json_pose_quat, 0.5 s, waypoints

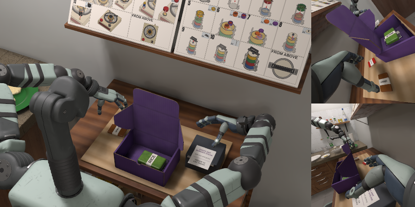R 550 -195 195, -65 58 -49, 67 75 -1, 81, tips 13 -15 101, 18 94 102, 3 94 103, -11 94 100. L 547 175 155, 8 -12 -99, -46 88 -15, 81, tips 12 10 103, 18 -86 105, 4 -89 105, -11 -90 102. Base. Camera -416 -463 1286, 65 31 -69, 43 -91 -1
{"right": {"position": [0.550, -0.195, 0.195], "rotation": [0.472, -0.310, -0.806, -0.176], "gripper": 0.081, "thumb": [0.013, -0.015, 0.101], "index": [0.018, 0.094, 0.102], "middle": [0.003, 0.094, 0.103], "ring": [-0.011, 0.094, 0.100]}, "left": {"position": [0.547, 0.175, 0.155], "rotation": [0.025, -0.239, 0.968, -0.069], "gripper": 0.081, "thumb": [0.012, 0.010, 0.103], "index": [0.018, -0.086, 0.105], "middle": [0.004, -0.089, 0.105], "ring": [-0.011, -0.090, 0.102]}, "base": [0.000, 0.000, 0.000]}

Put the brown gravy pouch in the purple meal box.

{"right": {"position": [0.549, -0.195, 0.195], "rotation": [0.472, -0.310, -0.806, -0.177], "middle": [0.003, 0.093, 0.103]}, "left": {"position": [0.574, 0.181, 0.040], "rotation": [-0.001, -0.028, 1.000, 0.000], "index": [0.017, -0.089, 0.105]}}
